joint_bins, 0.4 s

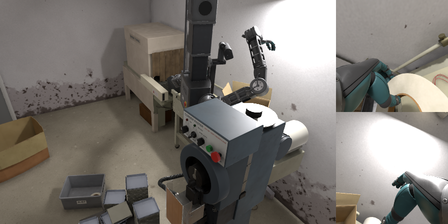R joints 121 21 -51 86 -107 103 -138, 458 -37 1556, 32 9 -94, 88 34 34, 96, tips 15 -12 123, 21 104 125, 4 106 125, -13 107 122. L joints -34 55 61 92 43 -72 4, 308 815 1040, -11 21 -97, -78 -62 -5, 41, tips 16 -18 124, 24 -74 125, 6 -74 125, -10 -43 55. Torso joints 391. Base. Camera -440 -1597 2076, 12 85 -51, 99 -14 0

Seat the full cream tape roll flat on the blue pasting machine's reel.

128 128 128 128 128 128 128 255 128 128 128 128 128 128 128 128 128 128 128 128 126 139 148 162 139 96 132 70 127 128 128 128 128 128 128 128 128 128 128 128 128 128 128 128
